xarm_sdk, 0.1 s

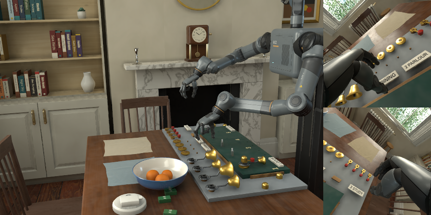R 556 -298 240, 0 -1 -100, 100 4 0, 30, tips 17 24 124, 26 70 125, 6 70 125, -13 40 67. L 557 53 95, 0 -2 -100, -100 -3 0, 66, tips 17 -4 126, 27 -86 125, 6 -87 125, -13 -40 67. Base. Camera 1011 1602 654, -14 -96 -24, -99 15 -3
right.set_servo_cartesian([555.7, -298.0, 240.4, -180.0, 0.6, 92.4])
right.set_gripper_position(265)
right.move_thumb(16.5, 23.7, 123.7)
right.move_index(25.6, 69.9, 124.7)
right.move_middle(5.6, 70.3, 124.7)
right.move_ring(-13.1, 40.2, 66.5)
left.set_servo_cartesian([557.1, 52.8, 95.2, -179.8, -0.9, -88.2])
left.set_gripper_position(583)
left.move_thumb(17.2, -3.9, 125.6)
left.move_index(27.1, -86.0, 124.8)
left.move_middle(5.6, -86.5, 124.6)
left.move_ring(-13.1, -40.5, 66.6)
base.move(0.0, 0.0, 0.0)

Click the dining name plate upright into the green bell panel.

right.set_servo_cartesian([555.7, -298.1, 240.2, -180.0, 0.6, 92.4])
right.move_thumb(16.5, 23.8, 123.7)
right.move_index(25.8, 69.9, 124.7)
right.move_middle(5.6, 69.9, 124.8)
right.move_ring(-13.3, 40.1, 66.3)
left.set_servo_cartesian([557.2, 52.8, 70.0, -179.8, -0.8, -88.1])
left.set_gripper_position(486)
left.move_thumb(17.2, -5.9, 123.6)
left.move_index(26.1, -74.0, 124.8)
left.move_middle(5.6, -74.5, 124.6)
left.move_ring(-13.0, -40.7, 67.2)
